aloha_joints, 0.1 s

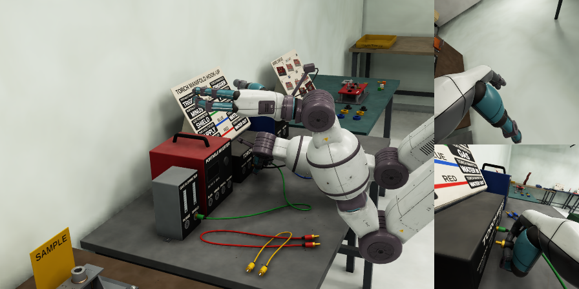R joints 51 2 -17 68 -39 -98 109, 856 -270 31, 37 -20 -91, -13 -98 17, 6, tips 24 37 133, 27 72 136, 8 56 78. L joints 45 -3 20 133 -2 -66 80, 693 376 547, 95 -31 10, -31 -95 -2, 119, tips 21 14 152, 30 -130 154, 6 -130 154. Torso joints 537. Base. Camera 119 1488 881, 44 -82 -36, -89 -45 -4
[0.784, -0.060, 0.357, 2.313, -0.031, -1.143, 1.392, 1.00, 0.021, 0.014, 0.152, 0.030, -0.130, 0.154, 0.006, -0.130, 0.154, 0.889, 0.042, -0.303, 1.189, -0.687, -1.704, 1.901, 0.05, 0.024, 0.037, 0.133, 0.027, 0.072, 0.136, 0.008, 0.056, 0.078, 0.537, 0.000, 0.000, 0.000]

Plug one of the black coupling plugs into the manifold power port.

[0.784, -0.060, 0.358, 2.312, -0.031, -1.143, 1.392, 1.00, 0.021, 0.013, 0.152, 0.030, -0.130, 0.154, 0.006, -0.130, 0.154, 0.897, 0.040, -0.302, 1.175, -0.688, -1.701, 1.904, 0.00, 0.028, 0.054, 0.126, 0.031, 0.054, 0.126, 0.008, 0.056, 0.078, 0.537, 0.000, 0.000, 0.000]
